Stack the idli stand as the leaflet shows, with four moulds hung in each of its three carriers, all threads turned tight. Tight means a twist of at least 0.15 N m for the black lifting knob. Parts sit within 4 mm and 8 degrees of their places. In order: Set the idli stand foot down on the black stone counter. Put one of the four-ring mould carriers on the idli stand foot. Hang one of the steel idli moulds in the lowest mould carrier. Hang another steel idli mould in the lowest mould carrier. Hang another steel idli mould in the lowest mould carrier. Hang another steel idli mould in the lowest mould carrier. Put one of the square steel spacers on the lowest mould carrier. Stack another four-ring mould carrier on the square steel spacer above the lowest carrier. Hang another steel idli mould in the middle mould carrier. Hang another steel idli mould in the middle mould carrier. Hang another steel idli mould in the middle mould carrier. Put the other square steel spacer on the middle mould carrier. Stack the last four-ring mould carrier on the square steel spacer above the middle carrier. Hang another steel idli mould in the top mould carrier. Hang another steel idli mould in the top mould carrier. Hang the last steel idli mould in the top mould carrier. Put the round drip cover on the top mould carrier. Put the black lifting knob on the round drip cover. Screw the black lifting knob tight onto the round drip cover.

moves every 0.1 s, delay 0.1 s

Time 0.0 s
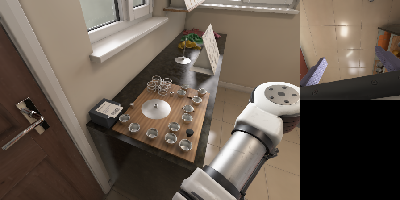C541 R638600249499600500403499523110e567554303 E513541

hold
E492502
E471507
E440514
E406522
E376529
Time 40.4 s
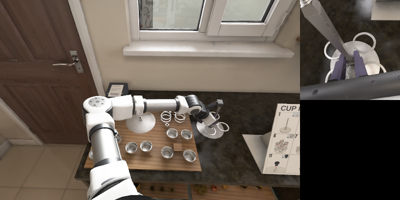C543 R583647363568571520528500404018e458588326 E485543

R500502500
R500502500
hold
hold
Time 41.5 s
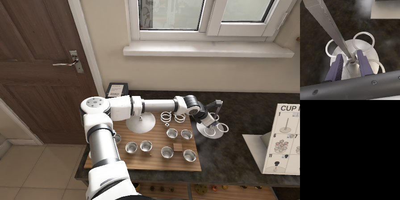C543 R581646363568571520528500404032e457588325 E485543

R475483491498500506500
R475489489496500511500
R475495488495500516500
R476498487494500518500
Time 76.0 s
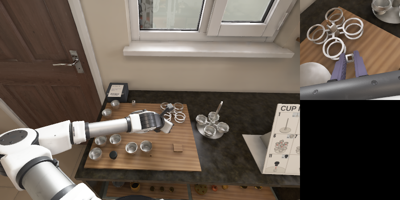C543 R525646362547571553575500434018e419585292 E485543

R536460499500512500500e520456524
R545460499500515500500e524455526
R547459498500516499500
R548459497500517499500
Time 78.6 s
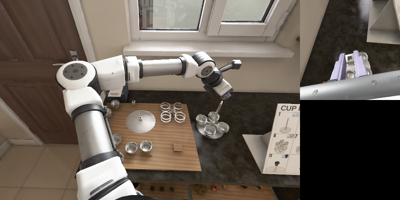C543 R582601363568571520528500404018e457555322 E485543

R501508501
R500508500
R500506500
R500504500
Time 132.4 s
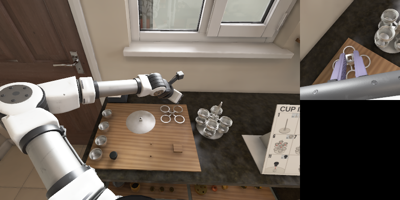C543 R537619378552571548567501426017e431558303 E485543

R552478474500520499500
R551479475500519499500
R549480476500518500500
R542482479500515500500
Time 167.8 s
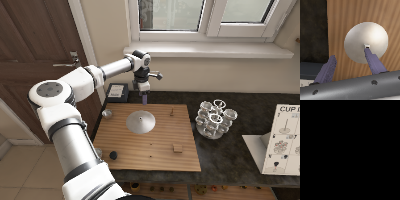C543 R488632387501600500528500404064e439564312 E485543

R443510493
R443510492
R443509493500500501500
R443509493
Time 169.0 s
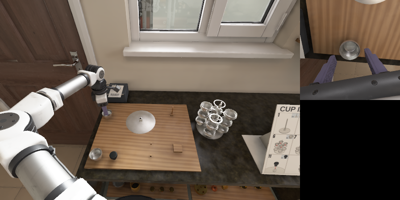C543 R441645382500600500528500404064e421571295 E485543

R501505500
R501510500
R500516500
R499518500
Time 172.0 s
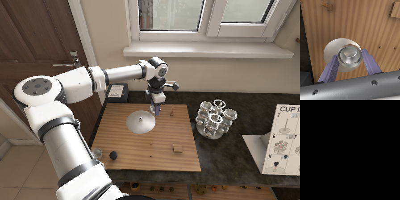C543 R510629366499600500528500404051e439558311 E485543

R557485488
R557485487
R557485487500500499500
R557485487
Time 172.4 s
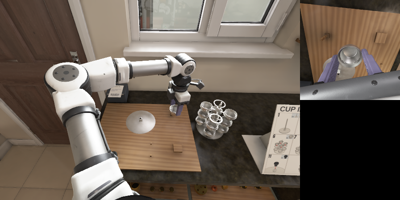C543 R533623361499600500528500404051e453554320 E485543

R557485488
R557485487
R556485487
R551490488
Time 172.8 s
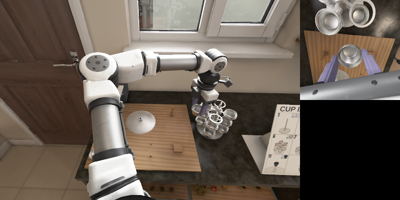C543 R556617355500600500528500404051e471551326 E485543

R544496490
R528505494
R513509497
R503508500
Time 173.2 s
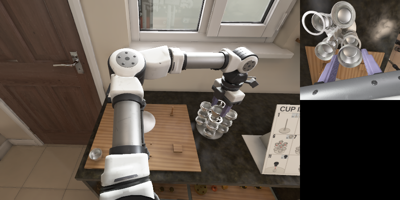C543 R574615351499600500528500404051e487551329 E485543

hold
hold
hold
R499503500
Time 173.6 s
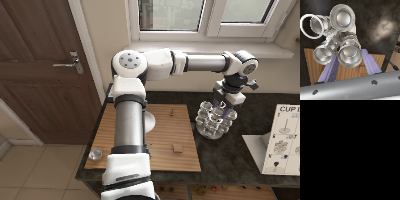C543 R575617351500600500528500404051e487552330 E485543

R500507499
R500512499
R500515499
R500515499
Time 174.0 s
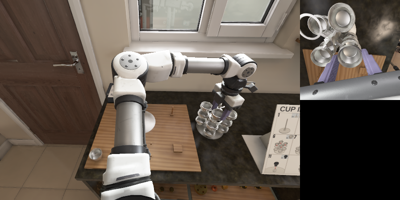C543 R574621351500600500528500404051e487553330 E485543

R500513500
R500508500
R500505500500500500513
hold
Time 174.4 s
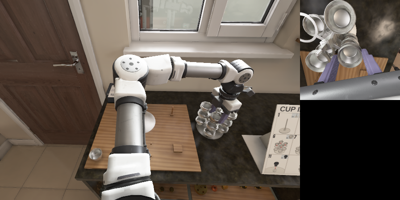C543 R575625351500600500528500404051e487556331 E485543

R500502500
hold
hold
hold
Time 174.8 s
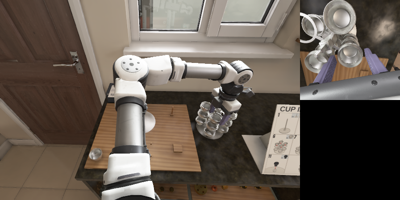C543 R575626351500600500528500404064e487556331 E485543

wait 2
R500494500
R498488499
R488485497
R476487495
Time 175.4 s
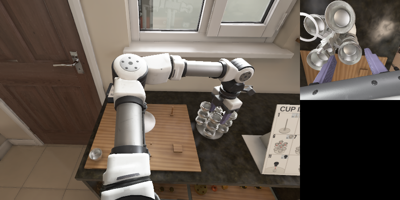C543 R574623351500600500528500404064e487555330 E485543

R460495492
R449504489
R443509487
R443509487
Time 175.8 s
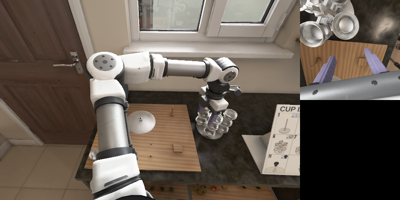C543 R557622347500600500528500404064e472552327 E485543

R442509487
R442510488
R442510487
R442509487
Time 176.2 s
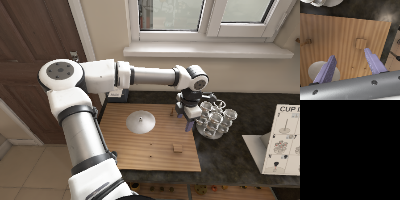C543 R534625342501600500528500404064e451552317 E485543

R442509487
R442509487
R443510487
R442509488
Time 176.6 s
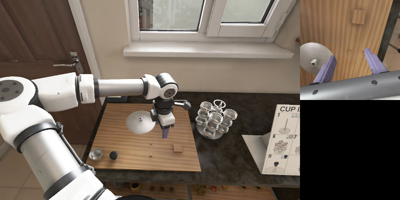C543 R510629337501600500528500404064e431553301 E485543

R442509487
R442509487
R443510487
R442509487499499501500
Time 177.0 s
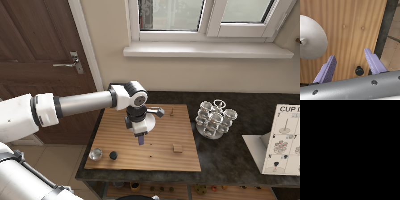C543 R486633332501600501528500404064e417556281 E485543

R442509487
R442509487
R442509487
R443510487
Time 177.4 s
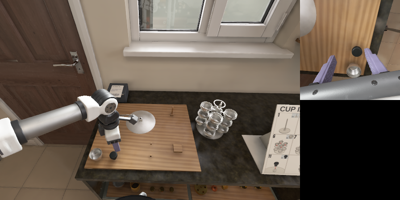C543 R463636326501600500529500404064e409558259 E485543

R448512489
R456514490
R472516494
R487515497
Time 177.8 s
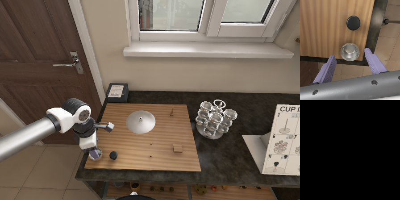C543 R443642322501600500529500404064e407561243 E485543

R497509499
R500503500
hold
R500500500
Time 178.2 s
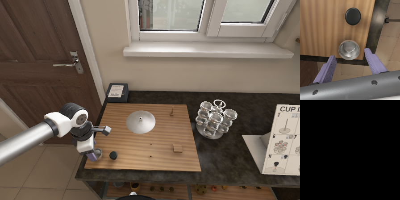C543 R441645322500600500529500404064e407563241 E485543

R500501500
R500505500
R500510501
R500515502
R500517502
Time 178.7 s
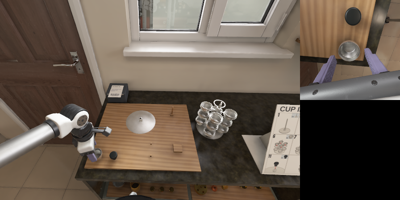C543 R441647322500600500529500404064e407564242 E485543

R500513501
R500507500500500501480
R500503500
R500502500
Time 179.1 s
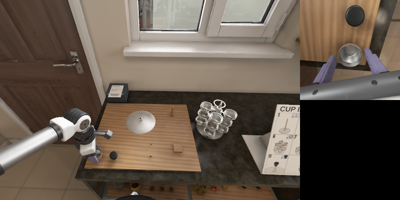C543 R441652322500600500529500404064e406567243 E485543

R500501500
hold
hold
hold
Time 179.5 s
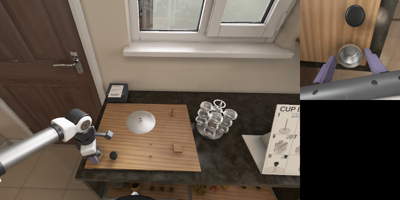C543 R441653322499600500529500404064e406567244 E485543

hold
hold
hold
R500494500
R502487501
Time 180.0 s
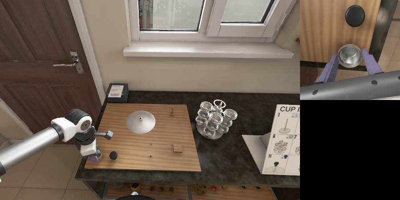C543 R441653322499600500529500404053e406567244 E485543

R507479503
R514475507
R524474513
R533478517
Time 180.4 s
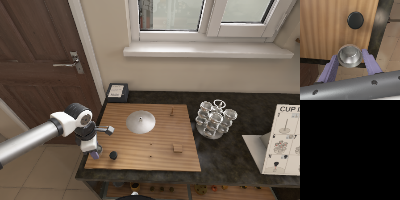C543 R444645324499600500529500404053e407563245 E485543

R542483522
R547486526
R550487528
R551487527
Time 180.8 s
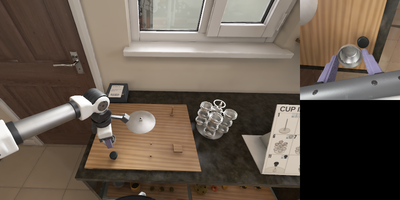C543 R460637332499600500529500404053e409559260 E485543

R552487527501501499500
R552487527
R552487527
R551487528
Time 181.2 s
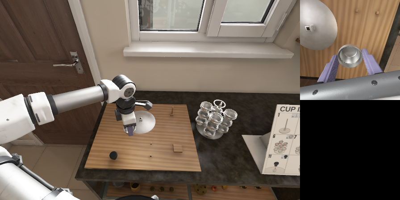C543 R481632343500600500528500404053e417557282 E485543

R551487528
R552487527
R552487527
R551487527
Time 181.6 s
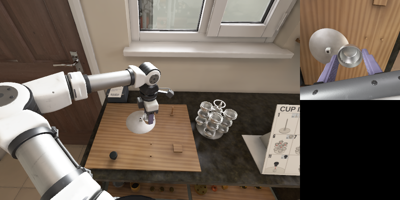C543 R502627354500600500528500404053e430555301 E485543

R551487527
R551487527
R551487527501500499500
R551487527
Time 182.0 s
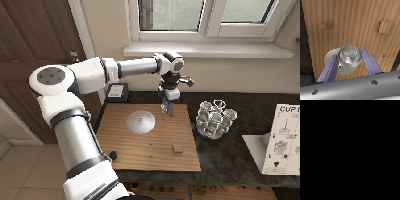C543 R523622365499600499528499404053e448554316 E485543

R551487527
R552488527
R552489523
R552489518
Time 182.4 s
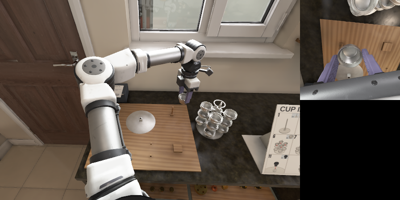C543 R544617376500600500528500404053e469554326 E485543

R551491511
R552492504
R552495496
R552497490
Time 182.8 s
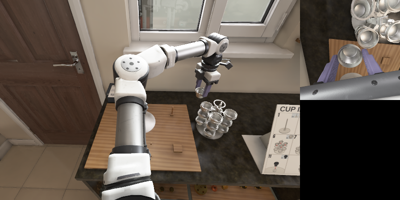C543 R565613381500600500528500404053e490556331 E485543

R547502485
R541507484
R526512489
R512513495
